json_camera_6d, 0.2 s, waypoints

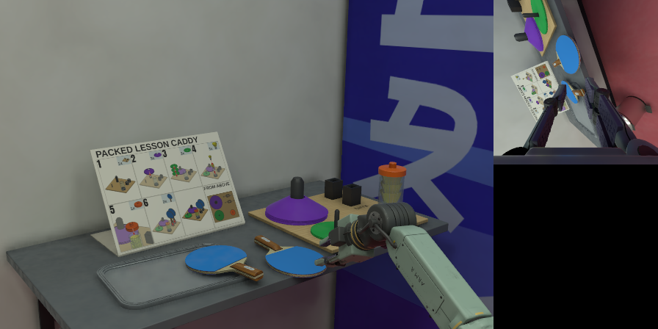R 176 192 1285, -36 36 86, -2 92 -39, 32. Base. Camera 643, 0 -97 -26
{"arm": {"position": [0.176, 0.192, 1.285], "rotation": [0.933, 0.157, 0.323, -0.020, 0.920, -0.390], "gripper": 0.032}, "base": [0.000, 0.000, 0.000]}

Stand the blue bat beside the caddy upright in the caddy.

{"arm": {"position": [0.171, 0.197, 1.323], "rotation": [0.914, 0.062, 0.401, 0.006, 0.986, -0.166], "gripper": 0.032}, "base": [0.000, 0.000, 0.000]}
